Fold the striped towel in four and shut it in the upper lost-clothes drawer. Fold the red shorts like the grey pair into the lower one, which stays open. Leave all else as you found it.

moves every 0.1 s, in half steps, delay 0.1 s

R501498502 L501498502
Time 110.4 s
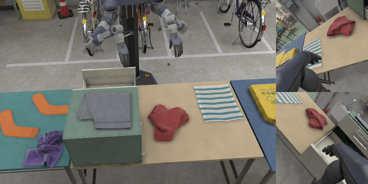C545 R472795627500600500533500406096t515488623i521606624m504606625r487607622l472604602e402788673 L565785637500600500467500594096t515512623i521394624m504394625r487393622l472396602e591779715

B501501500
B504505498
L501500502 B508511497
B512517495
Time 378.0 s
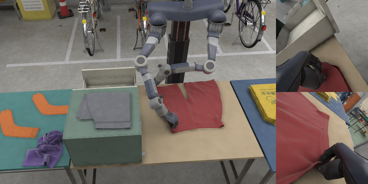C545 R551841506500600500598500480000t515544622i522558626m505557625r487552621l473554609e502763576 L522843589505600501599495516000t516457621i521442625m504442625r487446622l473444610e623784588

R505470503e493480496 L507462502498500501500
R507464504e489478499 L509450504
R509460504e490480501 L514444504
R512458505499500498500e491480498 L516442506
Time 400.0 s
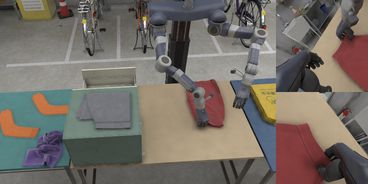C545 R605843511493598519539520410004t517542621i521560624m504562624r487559622l472561609e537758567 L660809525500600500548500588063t515493624i521414625m504414625r488413622l473411609e707742615

R495504505496498499500i500491497e498494499 L480510489499496498500
R495504505493498498500r500499500 L475514484502496499500
R495502505493498498500 L470518481502496499500
R496502507491498496500 L469522479501494498500
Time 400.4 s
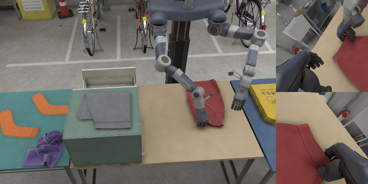C545 R604843511494599515540517410004t517542621i521560624m504561624r487559622l472560609e536757567 L656811522500600501546499589063t515493624i521414625m504414625r488413622l473411609e704742611

R495502505491498496500 L469524479501494498500
R495500505491498496500 L467524480502494499500e474506459
R495500505491498496500 L470526481504494499500e475502463
R495500505490498494500 L470526483
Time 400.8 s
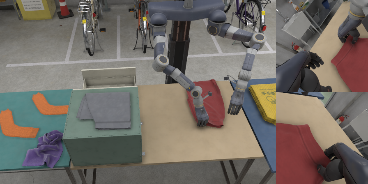C545 R604843511496600508542509410003t517543621i521560624m504561624r487558622l472560609e533756567 L650817517501600503542497590063t515493624i521414625m504414625r488413622l473411609e700743603

R497500505490498494500t500511496 L470526483501496498500
R495498505491498496500 L471528485501494498500
R495498505491498496500m500497499l500499500 L473530487501494498500
R497498503490498494500i499490497r500499500 L474530489502494499500
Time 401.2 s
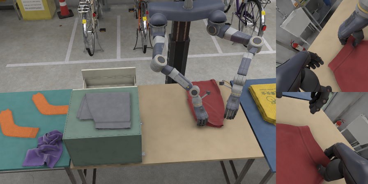C545 R604843511499600501543501410003t517543621i521560625m504561624r487558622l472560609e529756566 L644823513502600505539494592063t515493624i521414625m504414625r488413622l473411609e694745596

R497500503488498495500t500511495m500496499e490504503 L474530489502494499500
R497500505489498497500 L474532489501494498500
R497498505491498496500 L477532492
R497498505493498496500r500499500 L479530493500496500500
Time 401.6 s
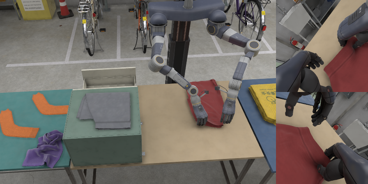C545 R604843511502600493545493411002t517543621i521561625m504560624r487557622l472559609e527757567 L638830510503600507535492593063t515493624i521414625m504414625r488413622l473411609e688748591

R499498502493498496500i500489497 L484524496500496500500
Rl500499500 L487518499500496500500e481508484
R499498502498500499500t501512496 L494510500
Rm501496499
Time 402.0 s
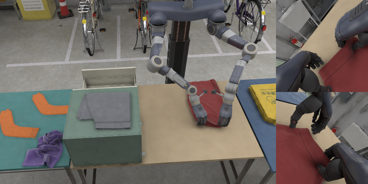C545 R604843512505599489546488412002t517543621i521560625m504560624r487557622l472559609e524758568 L635836509503600508532492594063t515493624i521414625m504414625r488413622l473411609e685751588

Rt501513495i499489496r500499500l500499500
R499500502i499488496m500495499
Rt500513494r500498500l500499500
Rm500495498
Rl500499500
R499502502
hold
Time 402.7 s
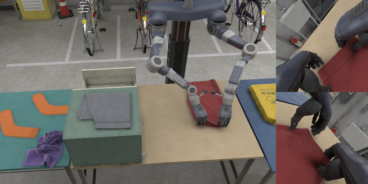C545 R604843512505599488545487412002t517543622i521560626m504559625r487555622l472557609e524759568 L635837509503600507532492594063t515493624i521414625m504414625r488413622l473411609e684751588

hold
hold
L496504501
L496510501
L494514500
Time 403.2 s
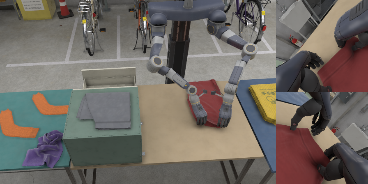C545 R604843512505599488545487412002t517543622i521560626m504559625r487555622l472557609e524759568 L634838509503600508532492594063t515493624i521414625m504414625r488413622l473411609e684752588

L494518500502500499500
L492520500
L492520500
L494516500
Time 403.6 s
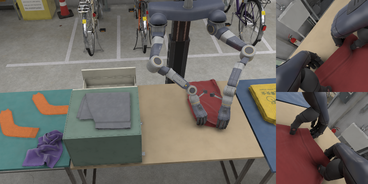C545 R604843512505599488545487412002t517543622i521560626m504559625r487555622l472557609e524759568 L633842508503600509532491594063t515493624i521414625m504414625r488413622l473411609e682755587

L496510499
Li500498500
hold
Li500496500m500499501
hold
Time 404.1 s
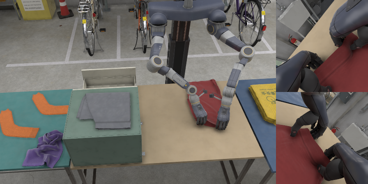C545 R604843512505599488545487412002t517543622i521560626m504559625r487555622l472557609e524759568 L633843508502600508532492594062t515493624i521416625m504415625r488413622l473411609e681756587

Li500495500
Lm500498501
Lt500497500i499500500m500501500r500502500
Lt500495500i500503500r500507500l500507500
L500506508t501488500i500507500m500503500r500507500
L501506510t501482499i500511500m500505500r500506500l500506499
L501506512t501481498i500513500m500507500r500504500l500503499
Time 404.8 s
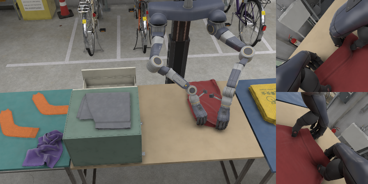C545 R604843512505599488545487412002t517543622i521560626m504559625r487555622l472557609e524759568 L633843507502600507532492594058t515488624i521415625m504416625r488418622l473418610e681756587

L501506512506500498500t501481496i500514499m500509499r500505500l500505500
L501506512t501489497i500512498m500508499r500508500l500507500
L501506510t500496499i500508499m500507499r500509500l500508500
L501504510503500497500t500502501m500504500r500507500l500507500
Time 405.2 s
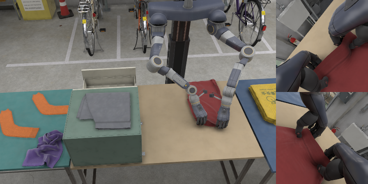C545 R604843512505599488545487412002t517543622i521560626m504559625r487555622l472557609e524759568 L633843509503600509532491594025t516468622i521429624m504425624r488425622l473423609e681756587

L503502510t499504502i500500501r500503500l500503500
L503502510506500498500t499507502i500498501m500500501r500499500l500499500
L503504510506500498500t499509502i500496501m500499501r500497500l500496500
L501504510505500496500t499506502i500499501m500501501r500499500l500499500
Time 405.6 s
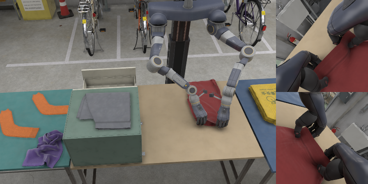C545 R604843512505599488545487412002t517543622i521560626m504559625r487555622l472557609e524759568 L633843510504599511532489594026t516470623i521431625m504429624r488431622l473429609e681756587

L501506510505500496500t500503501i500498501m500499501r500501500l500501500
L503506510506502498500t501493499i500503500m500501500r500504500l500505500
L503508512508502498500t501484496i500508498m500504498r500505500l500505500
L501508512508500498500t502478493i500512497m500506498
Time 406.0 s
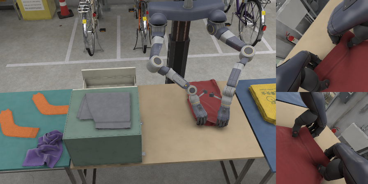C545 R604843512505599488545487412002t517543622i521560626m504559625r487555622l472557609e524759568 L633843511504599513532486594032t515475624i521428625m504428626r488430622l472429609e681755587

L501508512507500496500t501483495i500510498m500506499e489496489
L501504510507500496500i500506499r500502500l500502500
L500502508508500498500t500494498i500505499m500503500r500502500l500502500
L500504508508500498500t500494498i500506499m500503500r500503500l500503500
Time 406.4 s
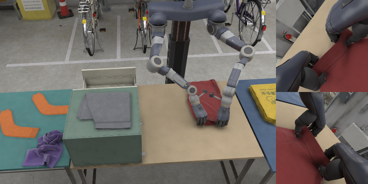C545 R604843512505599488545487412002t517543622i521560626m504559625r487555622l472557609e524759568 L634844512506598517532481593006t516458620i521438623m504434624r488434622l472432609e680754586

L502504508t501493498m500503500r500503500l500503500
L502504508504500499500m500503500
Lt501492498i499507499m500503500r500502500l500502500
Lt500492497m500504499r500502500l500502500
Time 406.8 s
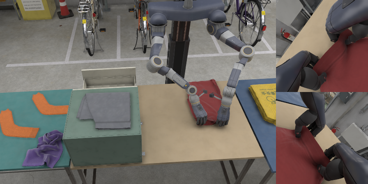C545 R604843512505599488545487412002t517543622i521560626m504559625r487555622l472557609e524759568 L634843512507598521531478592005t517457620i521438624m504436624r488438622l472436609e679754585

Lt500491497i499508498r500502500
Lt501490496i500508498m500504499r500503500l500502500
hold
Li500509498l500502500
Lm500504499
Lt501489496
Li499509497r500501500
Lm501504499l500501500
Li499510497r500502500
Lt501488495
hold
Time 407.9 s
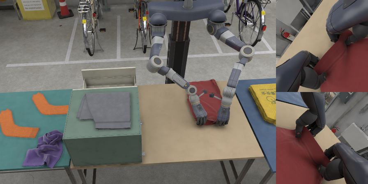C545 R604843512505599488545487412002t517543622i521560626m504559625r487555622l472557609e524759568 L634843512507598521531478592003t517457621i521440625m504439625r488442622l472441609e679754585

R499494502 L502500508499500498500
R499486504 L503490510498502499500
R498474507e493482496 L501476512494502502500l500501500
R498464509e492472494 L501464512490502503500m500504498
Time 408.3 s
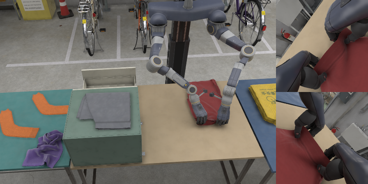C545 R604841512505599488545487412002t517543622i521560626m504559625r487555622l472557609e524758568 L634842513507598519532479592002t517457621i521439625m504440625r488443622l472441609e680754586

R497458511498500499500e488472495 L501456512487504504500
R497454513 L502452514487504504500
R496454514 L500450516487502504500m500504499
R497454513 L500450516488502503500e527474522
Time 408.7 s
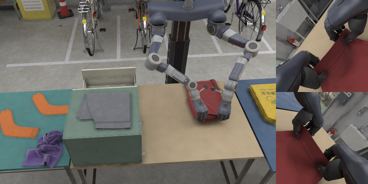C545 R604832514506599487545486412002t517543622i521560626m504559625r487555622l472557609e521753567 L635833515505599510535489593002t517457621i521439625m504440624r488443622l472442609e687748590

R497454513 L500452516493502504500e522474519
R496452514500498500500 L500452515495502504500t500488495i500511496r500501500e516474514
R496454516 L498452517494500502500e517474516
R497454518 L499452519494500502500e517474518
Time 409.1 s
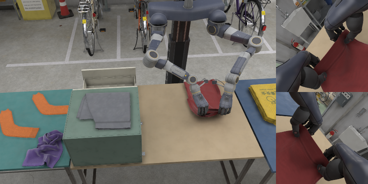C545 R604822517506599487546486412002t517543622i521560626m504559625r487555622l472557609e517746566 L635822518502600504536496593002t517457621i521439625m504440625r488444622l472442609e693742595

R497454518 L499450519494500502500
R497454518 L499452519494500502500
R497456519e488468501 L500454521495502504500
R495456520e490466503 L500452521493502504500
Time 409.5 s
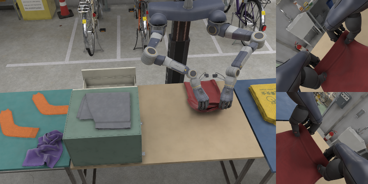C545 R603812520506599487546486412002t517543622i521560626m504559625r487555622l472557609e515740566 L635812522501600499536501593002t517456621i521439625m504440625r488444622l472442609e697737599

R495454518500498500500 L498452521492500502500
R497454519 L498452521494500502500
R497456519 L500454521494500502500
R495456518e493470504 L500454521495500504500e511474524
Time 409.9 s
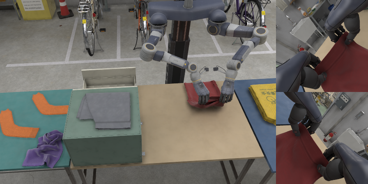C545 R603802524506599487547486413002t517543622i521560626m504559625r487555622l472557609e512734567 L634801526499600494537506593002t517456621i521439625m504440625r488444622l472442609e701732605

R495456518e495466505 L498454521497502503500
R495456520 L497452519496502501500t500488495
R495456520 L497452519
R493456521 L495452520e507484517
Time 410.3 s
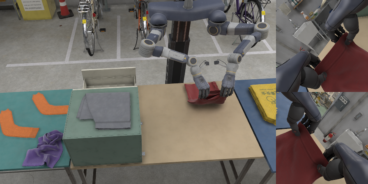C545 R603793528506599487547486413002t517543622i521560626m504559625r487555622l472557609e511727568 L634792530497599490537510592001t517456621i521439625m504440625r488444622l472442609e703726610

R493456521 L495454520i499512496e508502514
R493456519 L495454520e510514514
R493456519 L496454522e510516514
R491456521 L494452522498500501500l501501500e505506511
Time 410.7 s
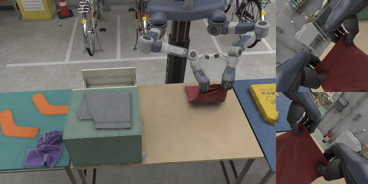C545 R602783532506599487547486413002t517543622i521560626m504559625r487555622l472557609e509721570 L633782534497599490537510592001t517456621i521439625m504440625r488444622l472442609e705725614

R489456522 L491452521e505502509
R489456522 L491452521e503510503
R489458520 L491454521e503506503
R489458520e486488510 L491454521m500504498
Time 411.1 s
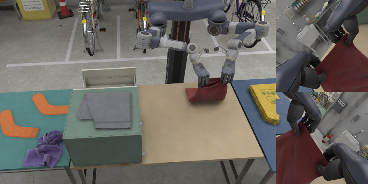C545 R600774537506599487547486413002t517543622i521560626m504559625r487555622l472557609e506715573 L632772539497599489537511592001t517456621i521439625m504440625r488444622l473443609e706726616

R489456522e485504504 L489454522e501494502
R487456522e485502504 L489452522e501508496
R487458522e487504504 L489454522499500502500e498516492
R487458522e488510501 L487454522e497516490
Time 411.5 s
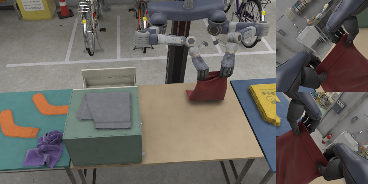C545 R598764541506599487547486413002t517543622i521560626m504559625r487555622l472557609e503713574 L630762543497599489537511592001t517456621i521439625m504440624r488444622l473443609e706726617

R487456522e488506503 L488454524e497506488
R487456520e490504503 L488452524500500500500e494500487
R487460520e494512500 L487456522e495504483
R489466520e496508499 L489460520e493502483
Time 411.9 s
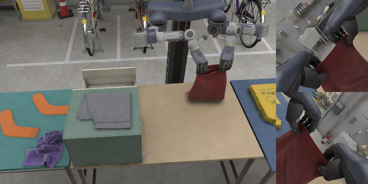C545 R596755545507599487547486413002t517543622i521560626m504559625r487555622l472557609e501714575 L627752548496599488537512592001t517456621i521439625m504440624r488444622l473443609e706727615

R492472515e498504501 L492468515e496502485
R493478512e499508498 L493476512e496504487
R494488508 L496486507e495504489
L497492505
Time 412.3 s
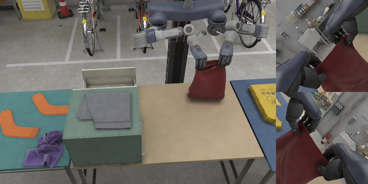C545 R595749548506599487547486413002t517543622i521560626m504559625r487555622l472557609e501716575 L626747551496599488537512592001t517456621i521439625m504440624r488444622l473443609e704727612

R499500502 L499496502
L499498502498500501500
hold
hold
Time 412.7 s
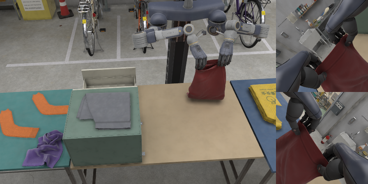C545 R595749548506599487547486413002t517543622i521560626m504559625r487555622l472557609e501716575 L626747551496599488537513592001t517456621i521439625m504440624r488444622l473443609e704728612

hold
L500496500
R499492502e499496498 L500488500e499494498
R499480502e499484498 L499476502e499480498
R499466502e500470500 L499464502e499468498
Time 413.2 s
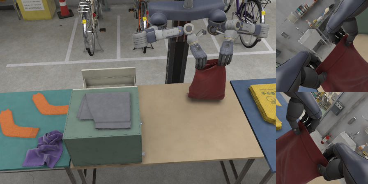C545 R595748548506599487547486413002t517543622i521560626m504559625r487555622l472557609e501715575 L626745551496599488537513592001t517456621i521439625m504440624r488444622l473443609e704727612

R499456502e500462500 L499454502e499462496
R499446502e500458500 L501444502e497456497
R498454501e500460500 L499452502e499460496
R498460501e500462500 L498456501e499462498
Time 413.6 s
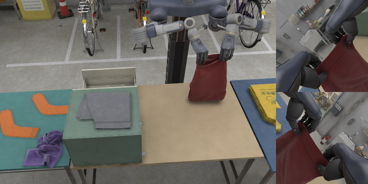C545 R595738548506599487547486413002t517543622i521560626m504559625r487555622l472557609e501707575 L626735551496599487537513592001t517456621i521439625m504440624r488444622l473443609e704718612

R498462501e500464500 L498460501e499464498
R498464501e499466498 L500462500e499466498
R499460502e499462498 L499458502e499462498
R499458502e500460500 L499456502e499460498
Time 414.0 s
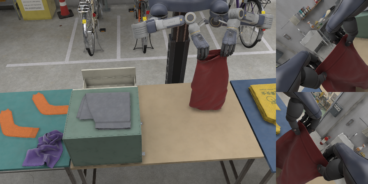C545 R595729548506599487547486413002t517543622i521560626m504559625r487555622l472557609e501698575 L626727551496599488537513592001t517456621i521439625m504440624r488444622l473443609e704710612

R499460502e500464500 L499458502e499462498
R499464502e500466500 L499460502e499466498
R498466501e499468498 L499462502e499468498
R498464501e498466499 L498462501e499466498
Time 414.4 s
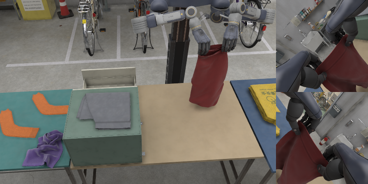C545 R595721548506599487547486413002t517543622i521560626m504559625r487555622l472557609e501690575 L626718551496599488537513592001t517456621i521439625m504440624r488444622l473443609e704701612

R499464502e498464501 L498462501e499464498
R499468502e498468501 L499466502e499468498
R499476502e498474499 L499474502e502474499
Re498486499 Le503486497
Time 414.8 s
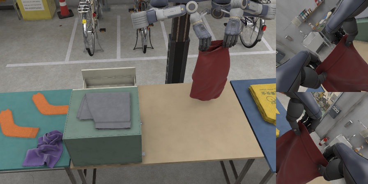C545 R595714548506599487547486413002t517543622i521560626m504559625r487555622l472557609e501682575 L626711551496599488537513592001t517456621i521439625m504440624r488444622l473443609e704693612

hold
hold
hold
hold
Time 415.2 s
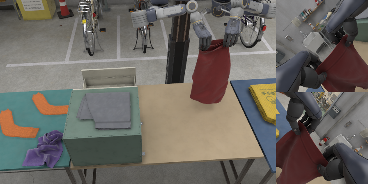C545 R595713548506599487547486413002t517543622i521560626m504559625r487555622l472557609e501680575 L626710550496599488537513592001t517456621i521439625m504440624r488444622l473443609e704691612

hold
hold
hold
hold
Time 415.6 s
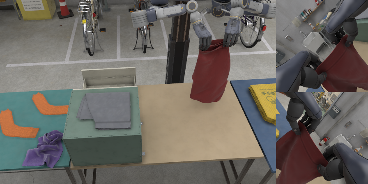C545 R595713548506599487547486413002t517543622i521560626m504559625r487555622l472557609e501680575 L626710551496599488537513592001t517456621i521439625m504440624r488444622l473443609e704691612

hold
hold
hold
hold
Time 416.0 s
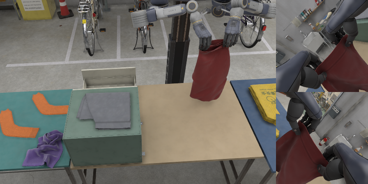C545 R595713548506599487547486413002t517543622i521560626m504559625r487555622l472557609e501680575 L626710550496599488537513592001t517456621i521439625m504440624r488444622l473443609e704691612

hold
hold
hold
hold
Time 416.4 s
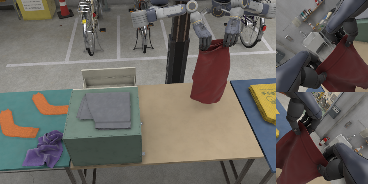C545 R595713548506599487547486413002t517543622i521560626m504559625r487555622l472557609e501680575 L626710551496599488537513592001t517456621i521439625m504440624r488444622l473443609e704691612

hold
hold
hold
hold
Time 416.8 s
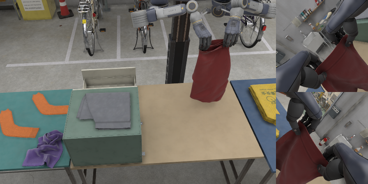C545 R595713548506599487547486413002t517543622i521560626m504559625r487555622l472557609e501680575 L626710550496599488537513592001t517456621i521439625m504440624r488444622l473443609e704691612

hold
hold
hold
hold
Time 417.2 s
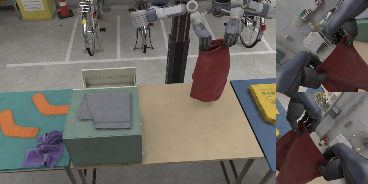C545 R595713548506599487547486413002t517543622i521560626m504559625r487555622l472557609e501680575 L626710551496599488537513592001t517456621i521439625m504440624r488444622l473443609e704691612

hold
hold
hold
hold
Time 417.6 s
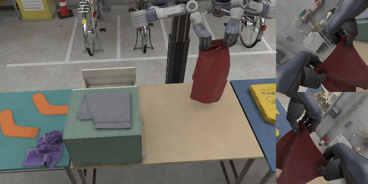C545 R595713548506599487547486413002t517543622i521560626m504559625r487555622l472557609e501680575 L626710550496599488537513592001t517456621i521439625m504440624r488444622l473443609e704691612

hold
hold
hold
hold
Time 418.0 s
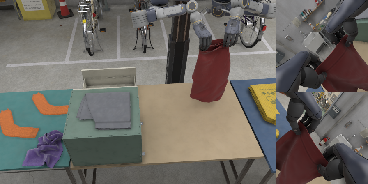C545 R595713548506599487547486413002t517543622i521560626m504559625r487555622l472557609e501680575 L626710551496599488537513592001t517456621i521439625m504440624r488444622l473443609e704691612

hold
hold
hold
hold
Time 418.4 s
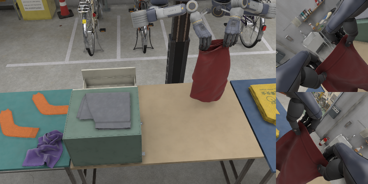C545 R595713548506599487547486413002t517543622i521560626m504559625r487555622l472557609e501680575 L626710551496599488537513592001t517456621i521439625m504440624r488444622l473443609e704691612

hold
hold
hold
hold
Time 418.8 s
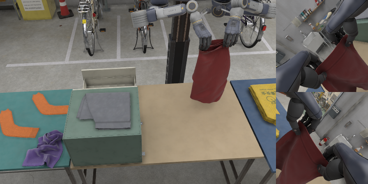C545 R595713548506599487547486413002t517543622i521560626m504559625r487555622l472557609e501680575 L626710550496599488537513592001t517456621i521439625m504440624r488444622l473443609e704691612

hold
hold
hold
hold
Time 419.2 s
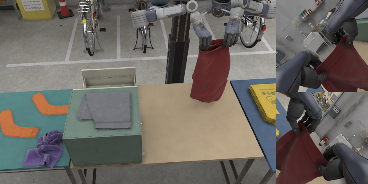C545 R595713548506599487547486413002t517543622i521560626m504559625r487555622l472557609e501680575 L626710551496599488537513592001t517456621i521439625m504440624r488444622l473443609e704691612

hold
hold
Re502516493
Re506536486
Re510544483
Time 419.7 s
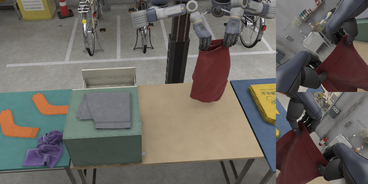C545 R595713548506599487547486413002t517543622i521560626m504559625r487555622l472557609e501681574 L626710551496599488537513592001t517456621i521439625m504440624r488444622l473443609e704691612

hold
hold
R497498503500500500500
hold
